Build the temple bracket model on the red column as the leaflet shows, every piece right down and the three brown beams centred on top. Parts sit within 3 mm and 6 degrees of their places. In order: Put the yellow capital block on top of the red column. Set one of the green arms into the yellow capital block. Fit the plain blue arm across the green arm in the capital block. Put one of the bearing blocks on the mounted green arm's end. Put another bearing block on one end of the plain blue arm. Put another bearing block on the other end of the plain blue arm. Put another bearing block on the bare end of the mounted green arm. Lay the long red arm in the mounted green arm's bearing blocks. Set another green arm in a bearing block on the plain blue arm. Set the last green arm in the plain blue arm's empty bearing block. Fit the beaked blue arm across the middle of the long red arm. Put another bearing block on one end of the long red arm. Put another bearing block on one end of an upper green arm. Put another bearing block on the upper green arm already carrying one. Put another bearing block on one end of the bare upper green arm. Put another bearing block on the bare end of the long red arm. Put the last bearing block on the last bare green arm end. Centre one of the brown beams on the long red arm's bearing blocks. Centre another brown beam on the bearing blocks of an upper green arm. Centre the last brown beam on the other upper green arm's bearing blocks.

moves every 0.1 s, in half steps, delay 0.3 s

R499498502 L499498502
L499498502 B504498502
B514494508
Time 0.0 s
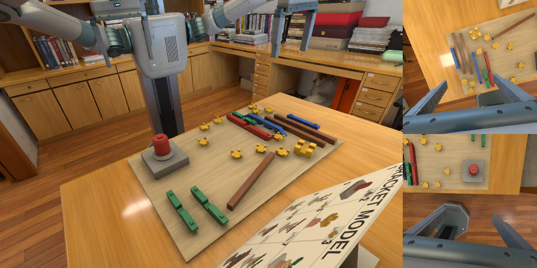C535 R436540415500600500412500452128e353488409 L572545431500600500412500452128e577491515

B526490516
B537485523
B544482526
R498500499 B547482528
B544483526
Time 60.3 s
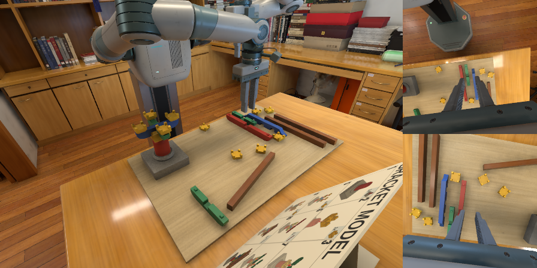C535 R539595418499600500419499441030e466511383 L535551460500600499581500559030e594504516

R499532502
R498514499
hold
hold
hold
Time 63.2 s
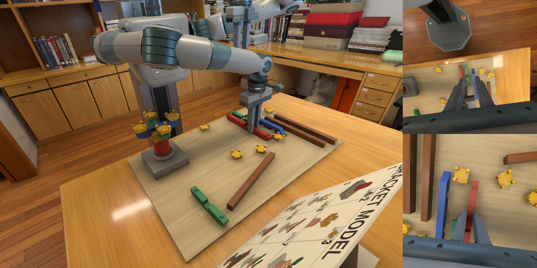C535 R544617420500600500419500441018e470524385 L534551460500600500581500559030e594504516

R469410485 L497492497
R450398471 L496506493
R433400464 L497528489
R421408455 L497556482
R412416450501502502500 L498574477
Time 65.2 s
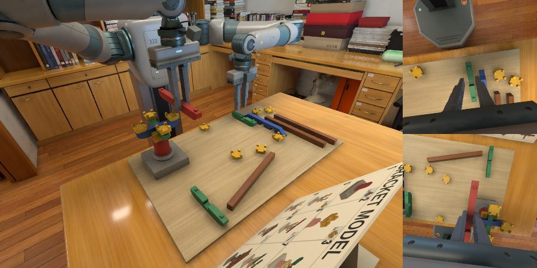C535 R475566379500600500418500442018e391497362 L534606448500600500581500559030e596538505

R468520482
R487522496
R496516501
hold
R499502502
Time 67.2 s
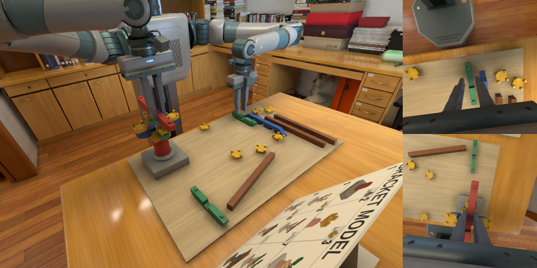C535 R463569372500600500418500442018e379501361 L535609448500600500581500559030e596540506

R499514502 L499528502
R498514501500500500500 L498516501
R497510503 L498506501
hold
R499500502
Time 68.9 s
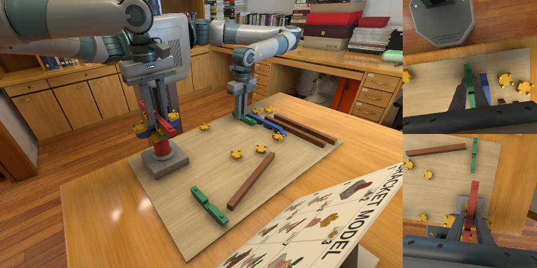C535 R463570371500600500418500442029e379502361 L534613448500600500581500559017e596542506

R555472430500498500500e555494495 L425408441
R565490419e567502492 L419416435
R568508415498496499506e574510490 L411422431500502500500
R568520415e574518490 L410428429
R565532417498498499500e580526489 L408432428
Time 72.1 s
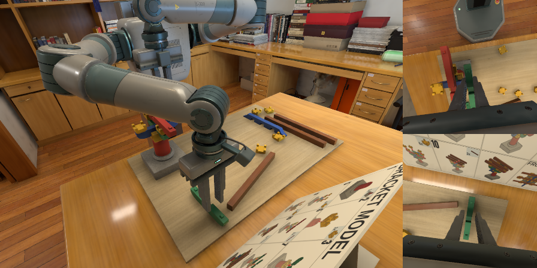C535 R500609325500600500422500438031e422527358 L466569391500600500582500557017e536510438

R499526502 L499504502500498500500
R499536502 L499508502
R501536502 L499512502
R501528504 L499514502
R499516504 L499514504
R499504502 L501510504
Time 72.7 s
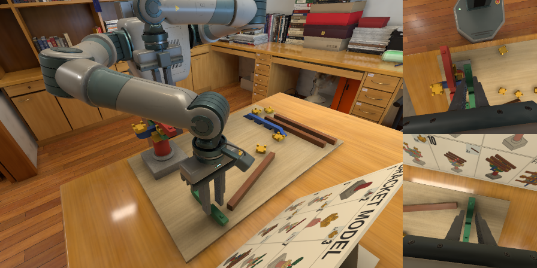C535 R500613325500600500422500438031e422530358 L466570391500600500581500558017e536511438

hold
hold
hold
R499498502500500500479 L499498502500500500511
hold
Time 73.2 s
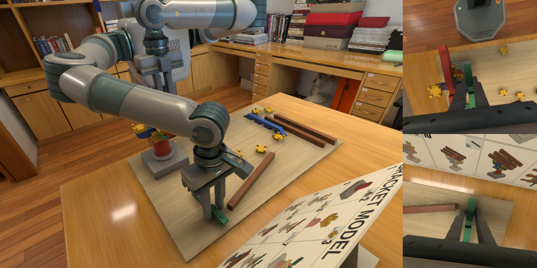C535 R500617325500600500422500438031e423532358 L466573391500600500581500558017e537513438

hold
hold
R499494504 L501496504
R499480504 L501480504
R501460502e503480503 L503460505
R501426502e503462503 L518438509
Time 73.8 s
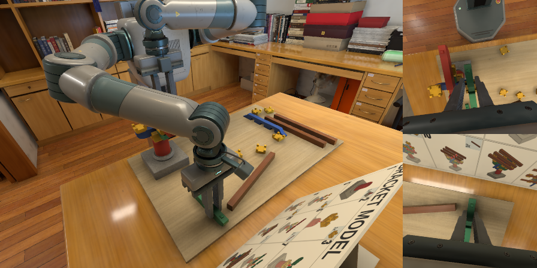C535 R500617325500600500422500438017e423532358 L466573391500600500581500558028e536513438

R501398504e501450504 L541430518
R499376504e500440506 L575440530
R501368504e506434510 L603460542
R501366502 L622484547
R499366504 L629500551500500500506e607510570
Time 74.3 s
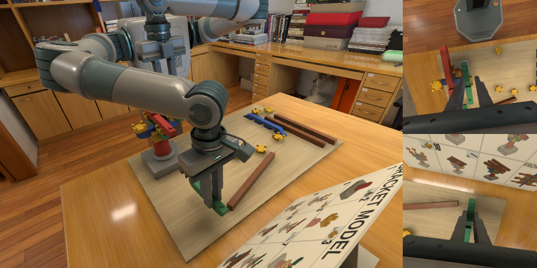C535 R499601325500600499422500438017e421522358 L472562393500600500581500558028e541507441

R490368512 L629516551e604520573
R478370521500502500500 L625524550e602528579
R459380536 L623532549e596540579
R442394550502502501500 L623538549e589542581
R426416564502504501500 L621544549e582544584
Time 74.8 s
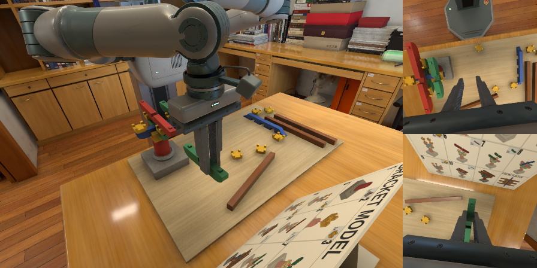C535 R497569327500600499421500438017e419507361 L502563405500600499581501558034e564509457

R412436575 L619550548e575544586
R404456583 L617554548
R399470586502502501500 L616558545501498498496
R398488588 L612564544
R396502587503504503500e396504508 L611570542
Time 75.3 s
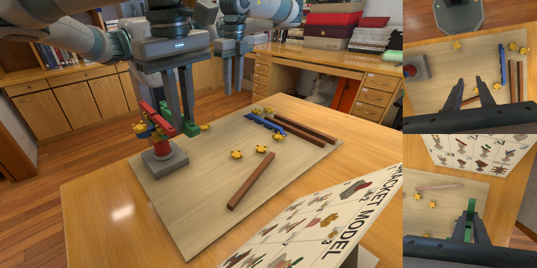C535 R482554340501600499420500440017e399497361 L526572414500600500581501558034e582518477

R398520588503504503500e400514509 L607576541
R401532584e403518512 L601584541
R412552575504502501500e416530510 L589594538
R429564561504502501500 L579600531
R456564539502502501500 L556596522
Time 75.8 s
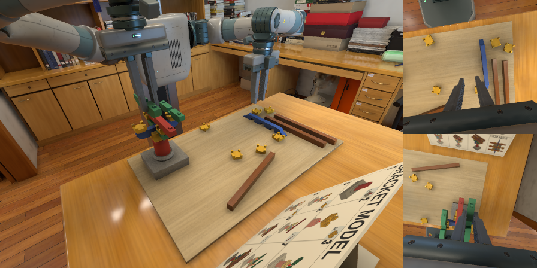C535 R458556359500600499419500441017e375498363 L553590424500600500581500559030e593530496

R477554523 L535584514
R491538510 L517558507
R496524505 L507536504
hold
hold
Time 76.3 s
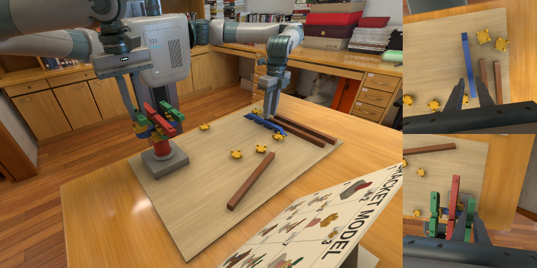C535 R450568366500600500418500442017e365504364 L562609428500600500581500559030e596541506

L498500501
hold
hold
hold
hold
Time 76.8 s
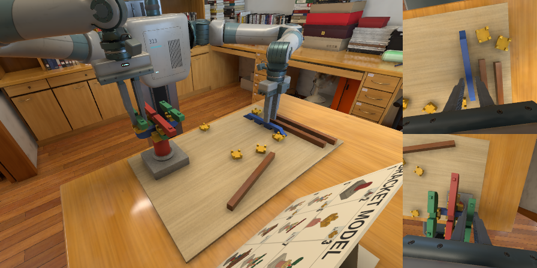C535 R450569366500600500418500442017e365505364 L562610428500600500581500559030e596542506

hold
L498498499
Le499494496
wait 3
R500502500 L501510502
R500504500 L501520502
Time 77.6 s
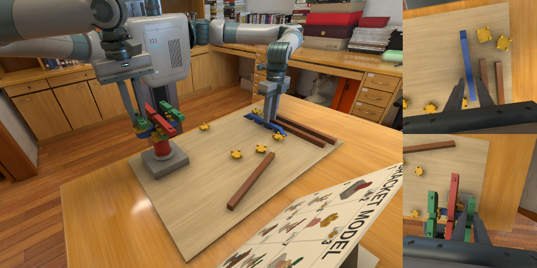C535 R450569366500600500418500442017e365505364 L562610428500600500581500559030e596541506

R500508500 L501530502
R499510502 L499530502
R498514501 L498524501
R498514501 L498514501
hold
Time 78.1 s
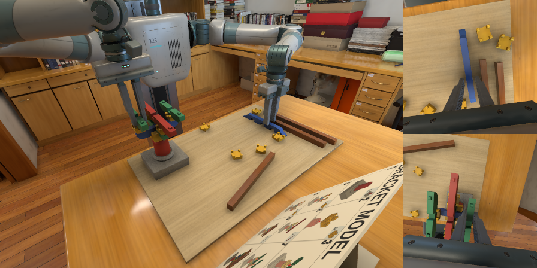C535 R450571366500600500418500442017e365506363 L562615428500600500581500559030e596543506

R499504504
hold
hold
hold
R499498502500500500511 L499498502500500500479
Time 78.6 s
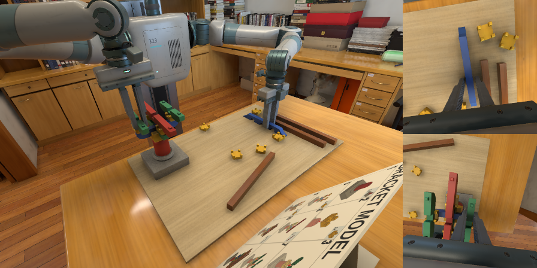C535 R450573366500600500418500442017e365507363 L562617428500600500581500559030e596544506

hold
hold
hold
R499496502 L499496502
R499484502 L499480502
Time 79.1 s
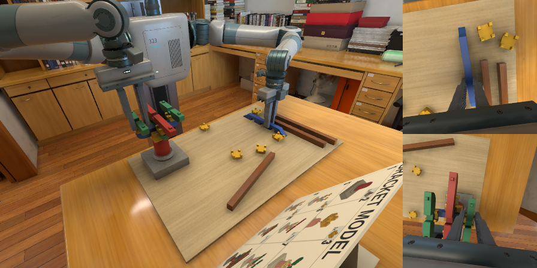C535 R450573366500600500418500442028e365507363 L562617428500600500581500559017e596544506

R498468499500502500500 L498460501500498500500
R493450494500504500500 L490430497500492500500
R486438484500510500500e493476510 L479406494500484500500
R472444461500516500500e480482513 L465392486500474500500
R457458440500522500506 L450390479502466501500
R443484422500526500500 L435398473502460501500e480440440
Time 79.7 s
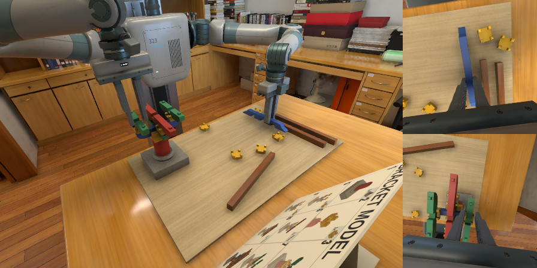C535 R449566364500600500417500444028e364504364 L561607427500600500578500562017e596540505

R436506411500526500510 L424404468502456501500
R434528411499526502500 L415414463500454500500
R437542414498528501503 L409420462499454502500
R442554419498528501500e472532504 L405426461499454502500
R447564425498528499500e476532504 L403432460499454502500
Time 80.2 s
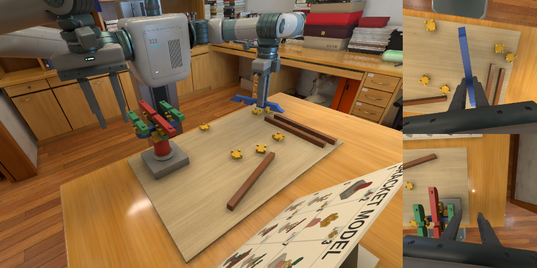C535 R438563348500600501408501460043e355507367 L547585421501600500556500583017e591527492

R455572437498526499500e483530501 L399438459500456500500
R464574452498526499500 L398442457500456500500
R479562471498522501500 L396446456500454500500
R489546487498518501500 L396452456499454502500e425452420
R499524498 L394456455499454502500e423454426
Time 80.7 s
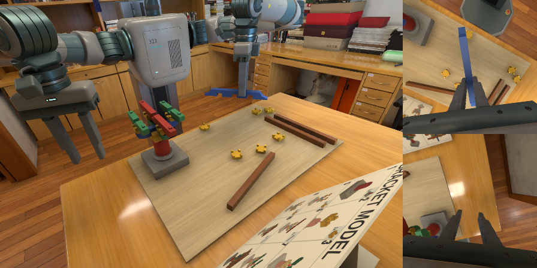C535 R427577331500600501402501480046e350514367 L525570411501600500525500597017e580516474

L392460455499454502500e418456429
L390464454498454499500
L388468454498454499500
L386472453498456499500
L386476453499456502500
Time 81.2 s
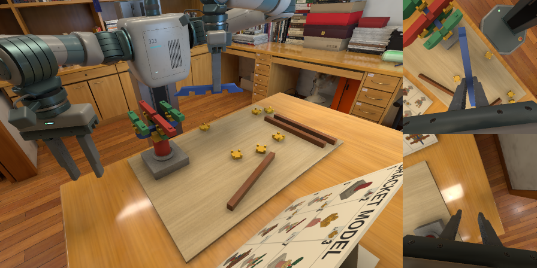C535 R425584329500600500401500488046e349516367 L499560399501600501485499599017e563505457

L386484453499456502500e395478443
L389494452498456501500e394482447
L396508456498462499500e399492453
L409522462498470501500
L437534474498480501500
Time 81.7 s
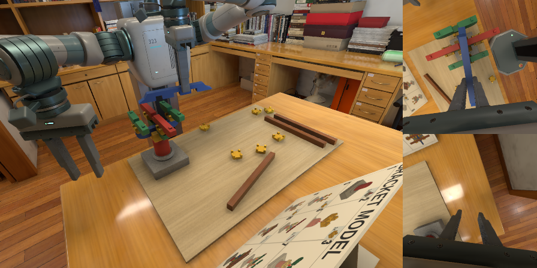C535 R425584329500600500401500488046e349516367 L477557388500600501456499590017e540499444

L466536486
L488530497
L497520503
L501510504
hold
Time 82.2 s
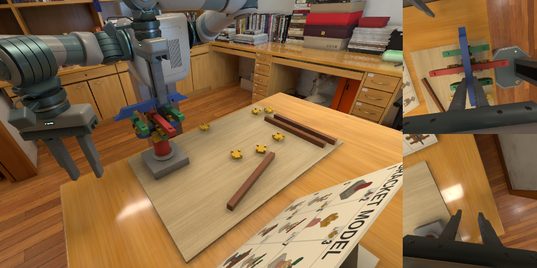C535 R426584329500600500401500488046e349516367 L464564382500600500443500582017e529502437

hold
hold
L501498504500498500500
hold
hold
L499502502
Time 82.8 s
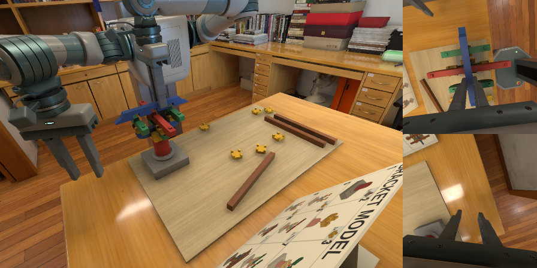C535 R425584329500600500401500488046e349516367 L464565382500600500443500582017e529503437

L499506502
L499512502
L501516502
L501522504
L499524504
L499526504
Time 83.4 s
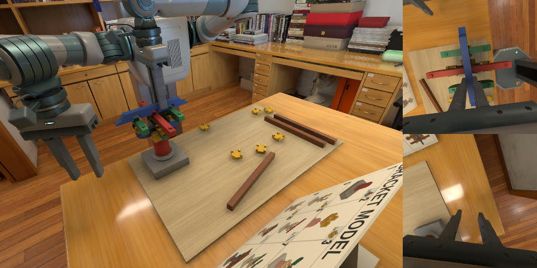C535 R425584329500600500401500488046e349516367 L464567382500600500442500582017e529504437

L499522502
L499516502
hold
hold
hold
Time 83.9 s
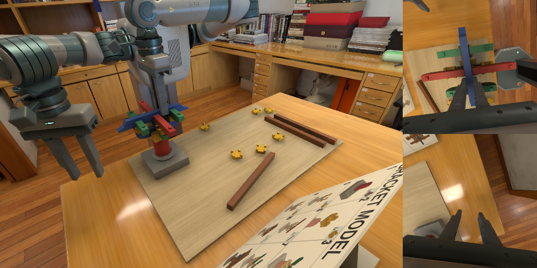C535 R426584329500600500401500488046e349516367 L464572382500600500442500582017e530508436

L501498504500500500511
hold
hold
L501498502
R499494502 L501496502
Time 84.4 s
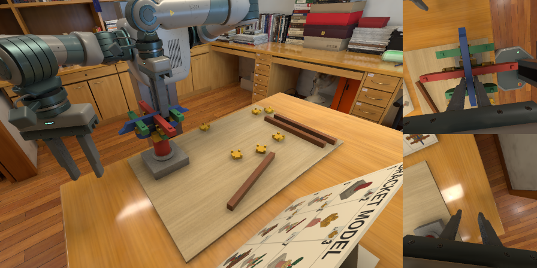C535 R425584329500600500401500488046e349516367 L464573382500600500443500582028e530508436

R501480502 L501482502e495486503
R505462505 L503464505
R521436514 L513442514498498499500
R539418524 L530432527
R565414535500500500500 L557440549500496500500
R584424547e565454483 L580456569
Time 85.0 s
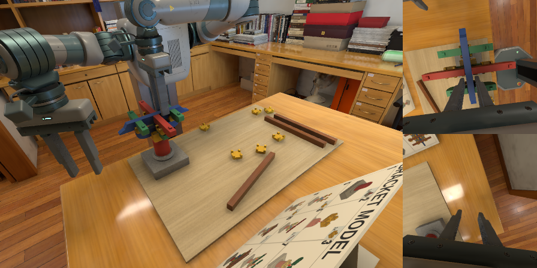C535 R426579330500600500401500488046e350514367 L464568383500600500442500582028e530504437

R601440554e576452482 L595478581500496500500
R606454559e584456482 L601492585500496500500
R610466560e590462482 L600504587502494501500
R611476563e592468484 L600514587502494501504
R614486561e597472486 L600522587502494501500
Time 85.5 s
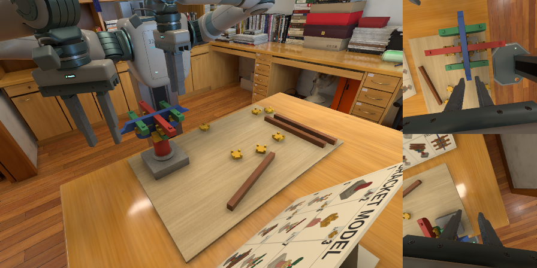C535 R447563341500600500401500488046e364504364 L483560398500600499440501580028e548499448

R615494564e603478488 L600528587502494501505
R616502562e605482490 L600530587
R613510563e608488493 L599532584502496499504
R613518563e609492498 L597538584502494499500
R611526563e610500500 L595542583502494499505
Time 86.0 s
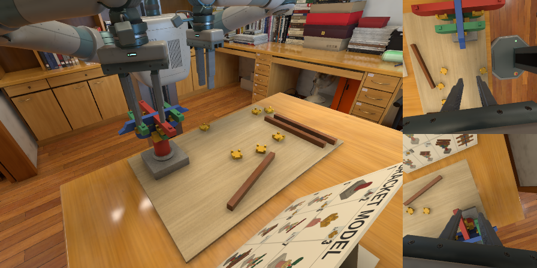C535 R469561353499600500401499488046e385498362 L503564415500600499437501577037e571503467

R610534560e612506503 L594544581502494501500
R608542558e613514505 L594546581
R603550556e608520508 L592552578500494500500
R599558553e605524511 L590554578501494498500
R592570551 L588560577501494498500
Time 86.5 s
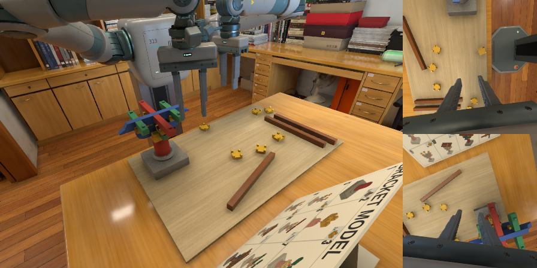C535 R496568367499600500401499488046e409497362 L526575435499600500433500575046e588511489

R584582547 L587564575502494499500e539548613
R573594542 L584570572e531552611
R563602534 L579576566501496498500e524552607
R549610526 L570586561501496498500e516554596
R536612521 L560590552501494498500
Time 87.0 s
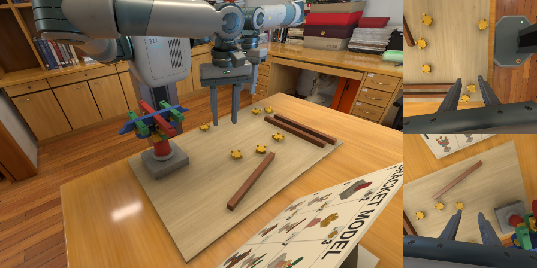C535 R514583377499600500401499488046e431504365 L544587450500600500430500572046e598522515

R519600514 L542586537
R509580507 L523574523
R501552502 L509552511
R498532499 L501532504
R498512499
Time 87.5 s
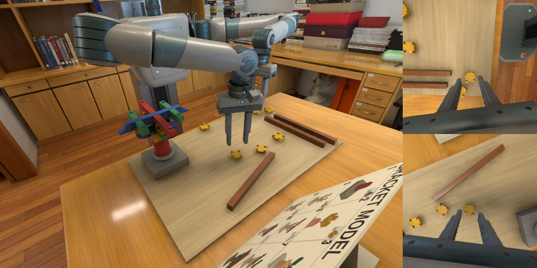C535 R522606381499600500401499488046e441517366 L556607460500600500428500570046e600533532

hold
L498498499
R498498501
hold
hold
hold
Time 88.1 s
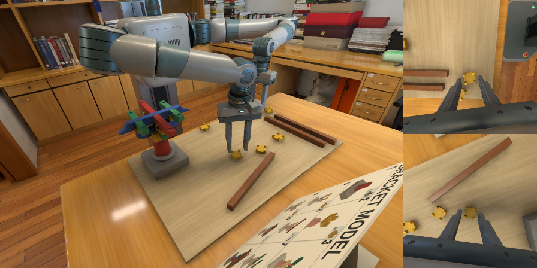C535 R522611381500600500401500488046e442520366 L556611461500600500428500570046e600535532

hold
R496498499
L496498499
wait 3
R497512503
R495526503
R495538503
R496536501
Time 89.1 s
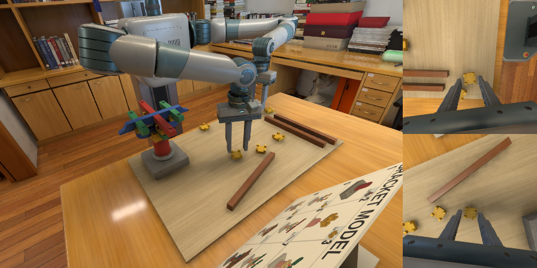C535 R522611381500600500401500488046e441520366 L556611460500600500428500570046e600535532

R498528501
R498516501
hold
R498500499
R498498499500500500483
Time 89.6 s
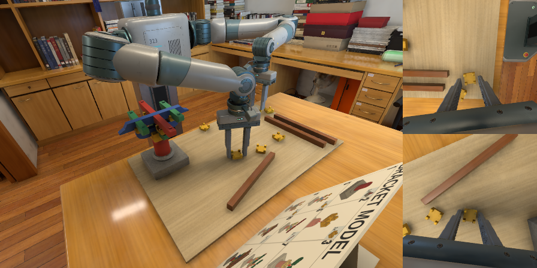C535 R522618381500600500401500488046e442525365 L556611460500600500428500570046e600535532

hold
R498498501
hold
R498496501
R498480501500500500493
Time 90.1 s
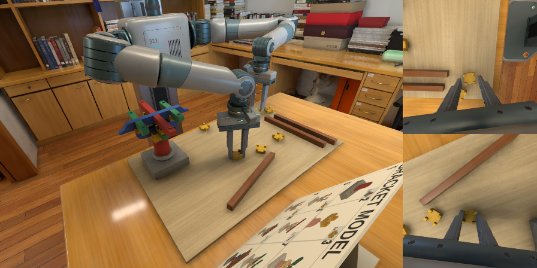C535 R522619381500600500401500488034e442525366 L556611460500600500428500570046e600535532

R496460499500500500504
R487426494500494500500
R478402490500488500500e470442496
R462384481500482500500e454430493
R448382477500478500500
R434386469500476500500
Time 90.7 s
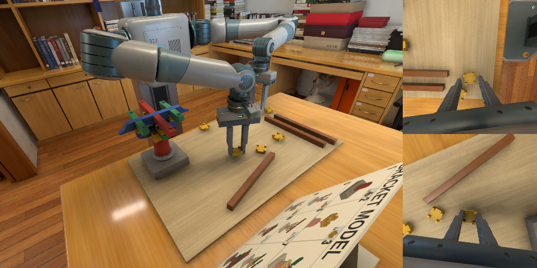C535 R521611381500600500401500486034e439518365 L556611460500600500428500570046e600535532

R425392464502476501500
R418400458502476501500
R413406456501476502500
R407412453499476502500
R402418451499476502500e405468496
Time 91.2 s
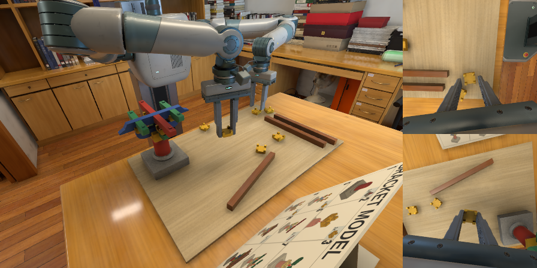C535 R509586374501600500405501470034e422505362 L556611460500600500428500570046e600535532

R396424448499476502500
R396432448499478502500
R402446451500478500500
R414464457500480500500
R440490470499486502500
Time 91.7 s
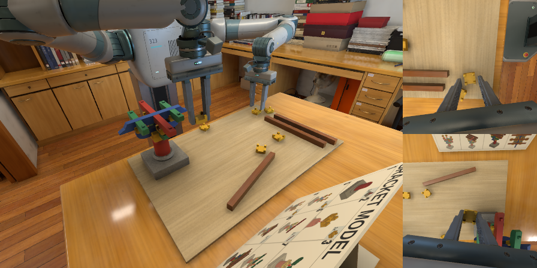C535 R488567363500600500412500453034e400499361 L556611460500600500428500570046e600535532

R465510484499492502500
R485520494
R494518498
L499498502
hold
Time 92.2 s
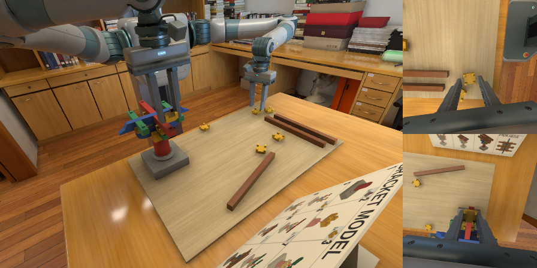C535 R474564355500600500418500443034e389501360 L556611460500600500428500570046e600535532

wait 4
R499498502
hold
hold
R499502502e504496501 L498512501
R501506502 L496526499
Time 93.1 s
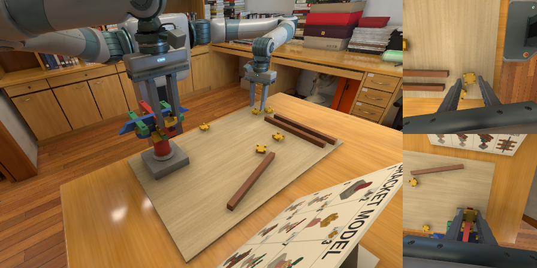C535 R474565355500600500418500443034e389502360 L556611460500600500428500570046e600535532

R501508502 L496538499
R499510502 L498538499
R498510501 L499528502
R498510501 L499516502
hold
R497504503
